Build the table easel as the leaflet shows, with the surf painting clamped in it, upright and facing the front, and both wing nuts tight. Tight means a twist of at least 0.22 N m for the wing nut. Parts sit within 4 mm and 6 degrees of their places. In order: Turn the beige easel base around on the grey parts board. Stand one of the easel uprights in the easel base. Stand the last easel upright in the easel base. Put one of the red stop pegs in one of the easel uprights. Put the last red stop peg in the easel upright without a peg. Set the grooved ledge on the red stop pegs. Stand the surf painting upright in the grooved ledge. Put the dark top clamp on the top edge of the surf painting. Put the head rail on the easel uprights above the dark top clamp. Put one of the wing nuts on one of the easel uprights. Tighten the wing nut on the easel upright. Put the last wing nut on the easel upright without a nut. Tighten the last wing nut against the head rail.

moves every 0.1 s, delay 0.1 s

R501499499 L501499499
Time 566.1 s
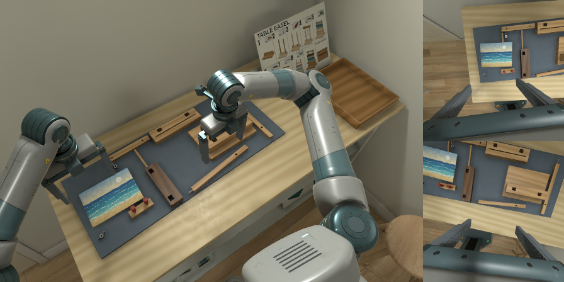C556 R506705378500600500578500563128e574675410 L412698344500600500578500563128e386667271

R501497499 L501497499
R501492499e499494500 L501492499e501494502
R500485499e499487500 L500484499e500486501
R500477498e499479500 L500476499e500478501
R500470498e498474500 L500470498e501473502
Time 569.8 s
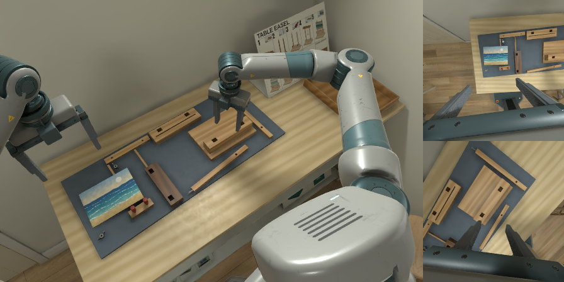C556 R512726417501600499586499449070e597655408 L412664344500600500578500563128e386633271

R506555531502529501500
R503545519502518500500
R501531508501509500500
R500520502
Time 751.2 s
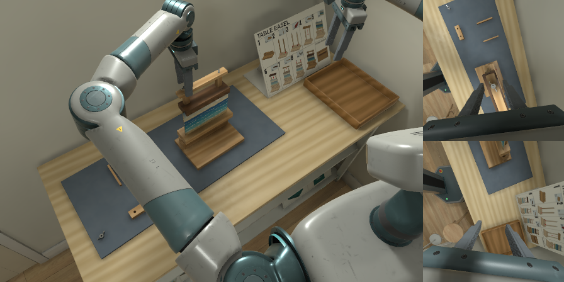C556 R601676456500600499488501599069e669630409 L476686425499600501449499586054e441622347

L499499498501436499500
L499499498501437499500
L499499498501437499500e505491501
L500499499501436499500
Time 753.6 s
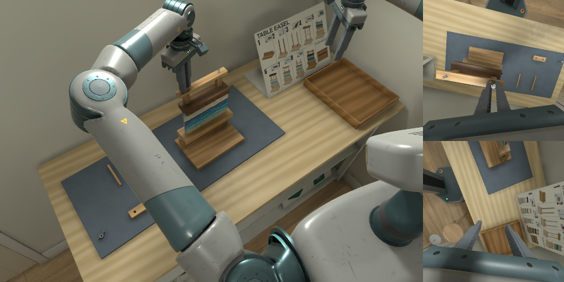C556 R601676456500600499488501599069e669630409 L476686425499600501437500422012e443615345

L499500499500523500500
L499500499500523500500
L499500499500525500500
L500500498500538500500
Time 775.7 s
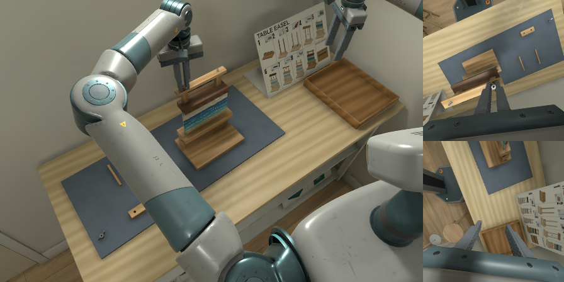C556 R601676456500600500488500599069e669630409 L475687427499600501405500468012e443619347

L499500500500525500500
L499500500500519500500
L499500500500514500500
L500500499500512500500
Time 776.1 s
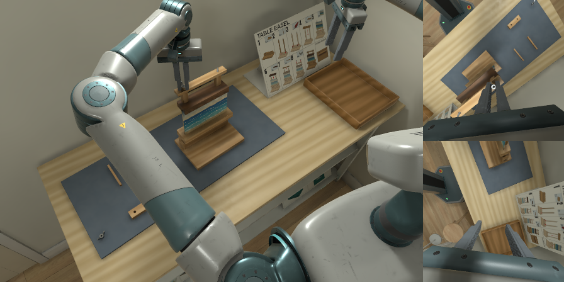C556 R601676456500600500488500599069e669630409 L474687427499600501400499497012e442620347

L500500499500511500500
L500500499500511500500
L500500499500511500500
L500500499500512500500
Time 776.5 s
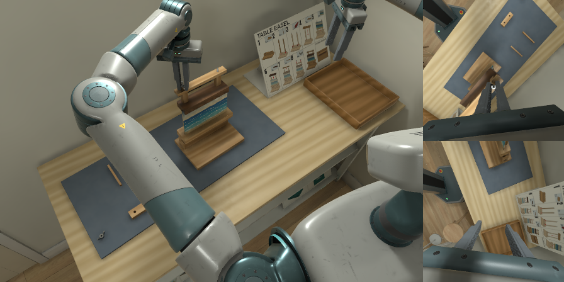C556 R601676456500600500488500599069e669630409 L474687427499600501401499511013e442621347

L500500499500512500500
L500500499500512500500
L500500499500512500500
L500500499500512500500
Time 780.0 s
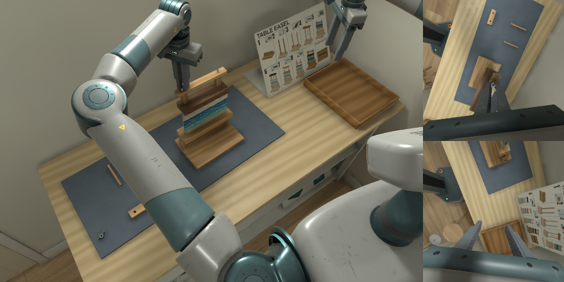C556 R601676456500600499488501599069e669630409 L475687427500600500408500540013e442622347

L499499498501502501500
hold
hold
L499499499
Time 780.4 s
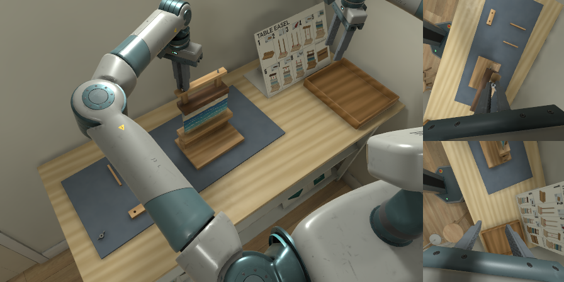C556 R601676456500600499488501599069e669630409 L475687427500600501409500541013e442622347

hold
L499499499500501501526
hold
hold
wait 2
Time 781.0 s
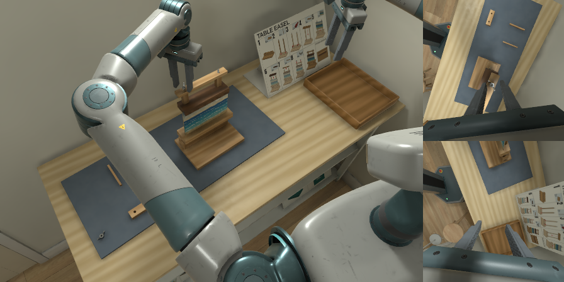C556 R601676456500600499488501599069e669630409 L474687427500600500409499542039e442622347

hold
hold
L500490498
L499482496
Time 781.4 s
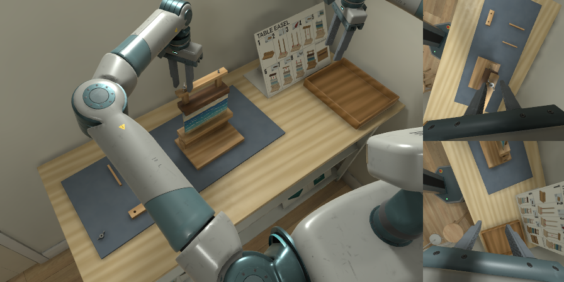C556 R601676456500600499488501599069e669630409 L474687427499600500409499542039e442622347

L493480488
L485488477
L472507462500501500500
L463525451500502499497
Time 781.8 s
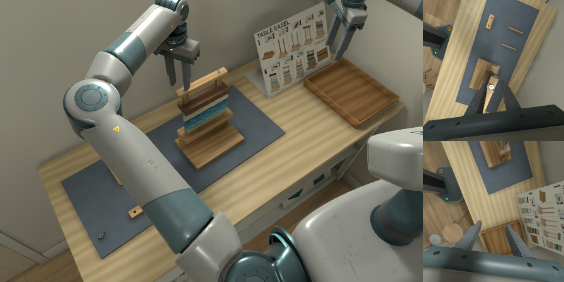C556 R601676456500600499488501599069e669630409 L472681423499600501409499542039e440619344

L457539444500502499500
L456542442500502499500
L458543441e461523447
L458542441499502500500
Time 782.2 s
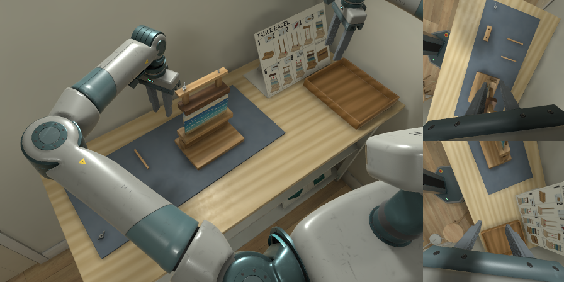C556 R601676456500600499488501599069e669630409 L457694404499600502410499544036e424626327

L459542441499502500500
L458542442
L457542442499502499500
L457543442
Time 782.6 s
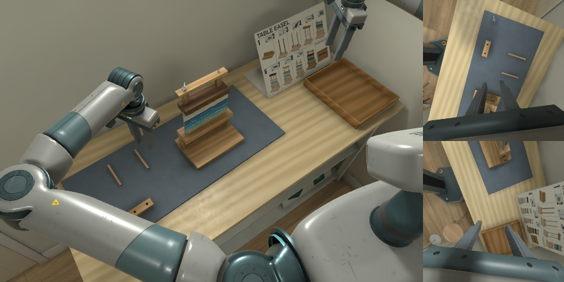C556 R601676456500600499488501599069e669630409 L442710383500600501411499546036e412634306

L458543442499502500500e485522442
L458542442500502500500e489518441
L458542442500502500500
L458542442500502500500
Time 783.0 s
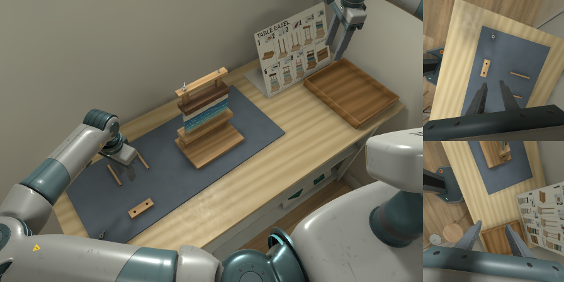C556 R601676456500600499488501599069e669630409 L426725363500600501413500548036e405642284

L458542443
L459542443500502500500
L460541445
L463540449500502501500
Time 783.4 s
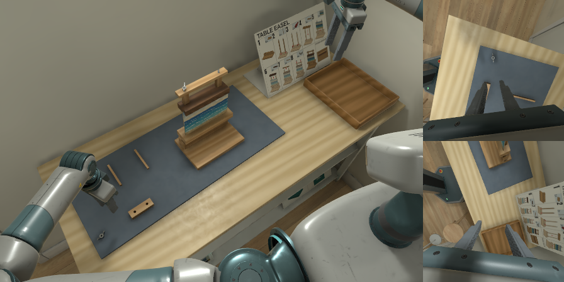C556 R601676456500600500488500599069e669630409 L411741343501600501414500550036e405649263

L472538461
L483534475
L492526489
L498518496
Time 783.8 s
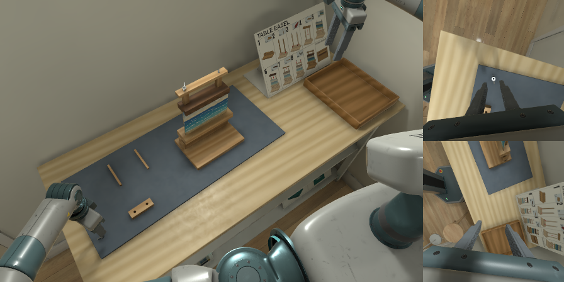C556 R601676456500600500488500599069e669630409 L402754330500600501414500552036e406652252

L500509499500500500500
hold
L501499499
hold
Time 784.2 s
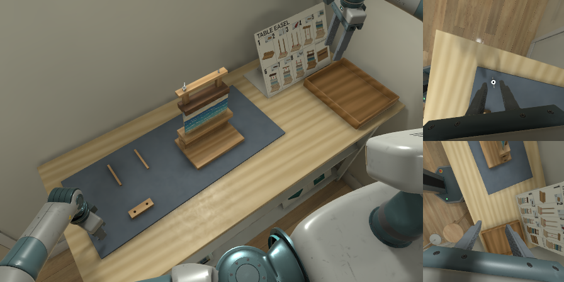C556 R601676456500600500488501599069e669630409 L401758330500600501414500552036e406653253

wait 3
L502499500
L503498501
hold
hold
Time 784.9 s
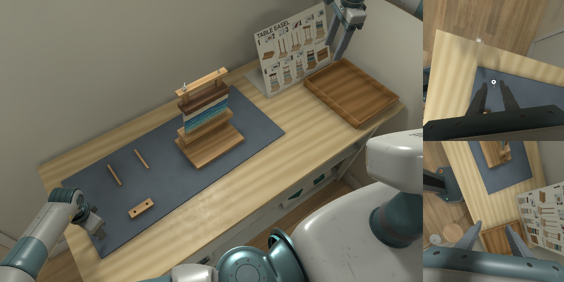C556 R601676456500600500488500599069e669630409 L402758330500600501414500552036e406653253

L501499500
hold
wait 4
L500504498
L500510497499500501500
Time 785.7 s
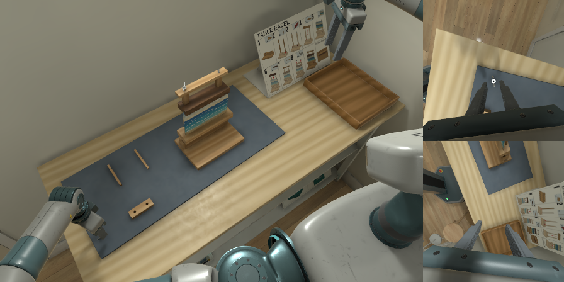C556 R601676456500600500488500599069e669630409 L402758330500600501414500552036e406653253

L499515497
L500517499e498501512
L500515500
L501513500
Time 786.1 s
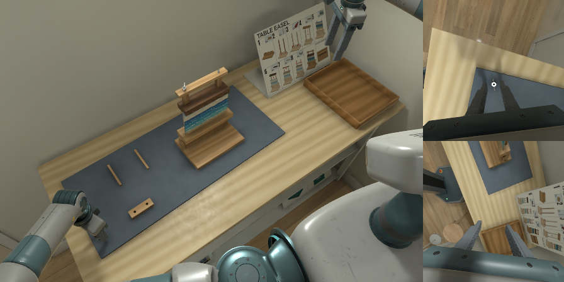C556 R601676456500600500488500599069e669630409 L402764330500600500414500552036e406654255

L501509499
L501506499
hold
hold
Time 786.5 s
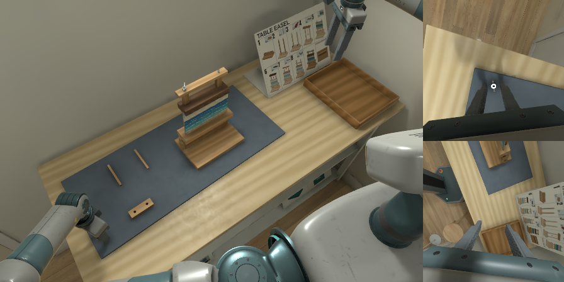C556 R601676456500600500488500599069e669630409 L402767330500600500414500552036e405655257

hold
L501499499500500500464
hold
hold
hold
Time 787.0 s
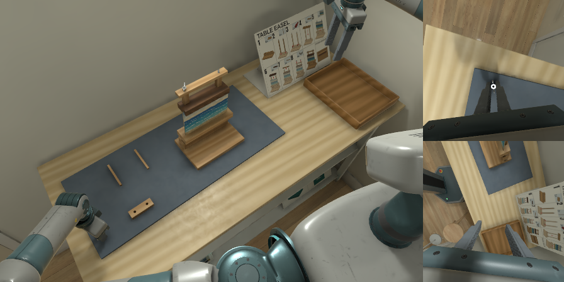C556 R601676456500600500488500599069e669630409 L402767330500600500414500552013e405655257

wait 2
L501495500
L501490500
L502481500
L504473500500499500500
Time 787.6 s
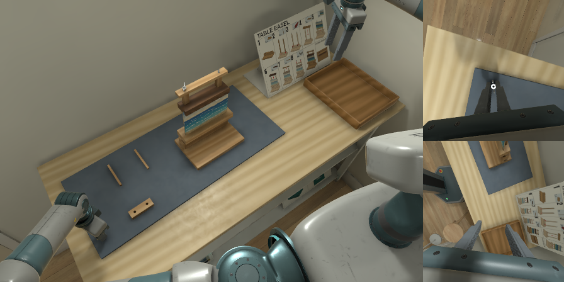C556 R601676456500600500488500599069e669630409 L402765330500600500414500552013e405654257

L514467503501495500500
L527465506500490500500
L545465511500483500500
L558465516500478500500
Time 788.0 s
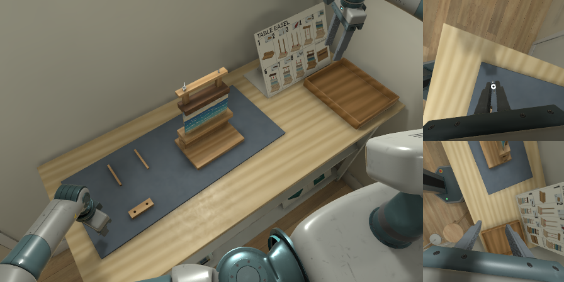C556 R601676456500600500488500599069e669630409 L407754331499600500411499545013e406653253

L567466518500474499500
L571467519500473499500e496493532
L572467519500472499500e496490540
L573467519500472499500
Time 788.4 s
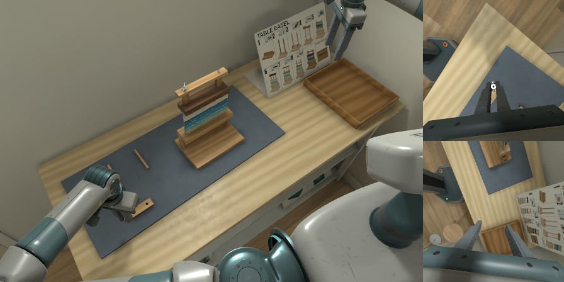C556 R601676456500600499488501599069e669630409 L430743338499600501401499515013e405651258

L573467518500471499500
L573467518500472499500
L572467519500472499500e506486567
L572468519500472499500
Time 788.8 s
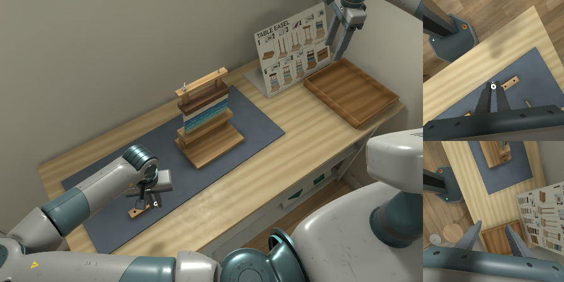C556 R601676456500600500488501599069e669630409 L456731345499600501402499481013e405648276

L572467519500471499500
L570467520500471499500
L563467527500472499500e527477575
L553467535500472499500e533474570
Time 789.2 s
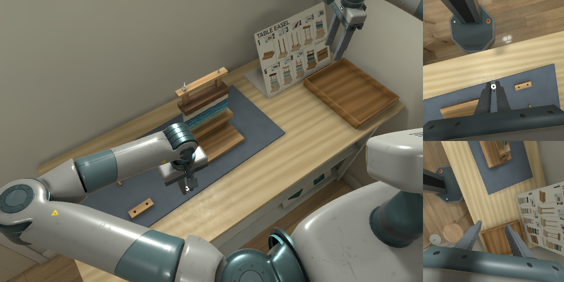C556 R601676456500600500488501599069e669630409 L481720352499600501415500448013e410642302

L540467547500472499500
L530467557500472499500
L521467566501472499500
L516467569501472499500
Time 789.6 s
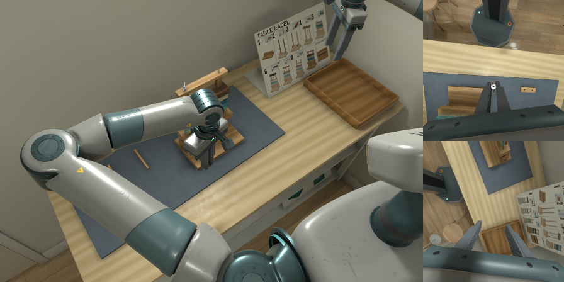C556 R601676456500600500488500599069e669630409 L495708370500600500437500422013e421633325

L513467571501472500500
L512467571501472500500e537480538
L513467572502472500500
L513466572502472500500
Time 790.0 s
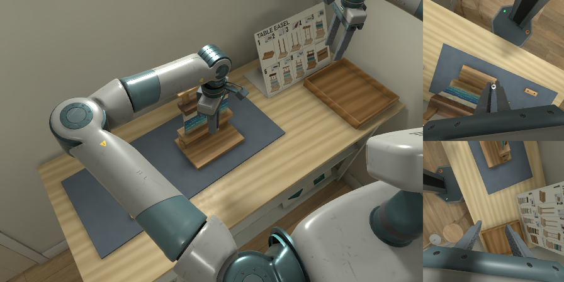C556 R601676456500600500488500599069e669630409 L500697395501600499467499405013e433626339

L512467571502472500500
L512467571502472501500
L511467570502472501500
L511468569502473501500
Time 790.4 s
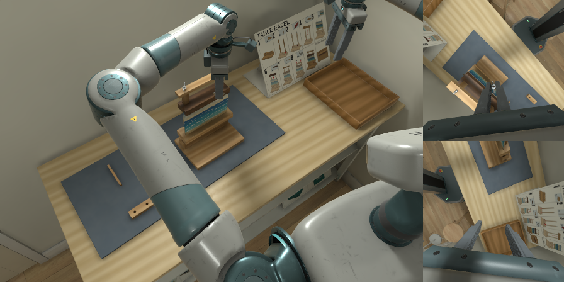C556 R601676456500600500488500599069e669630409 L505685421501600500501500400013e449620352

L510473563502475500500
L509479555502478500500
L505492539502485501500
L501504522501491501500
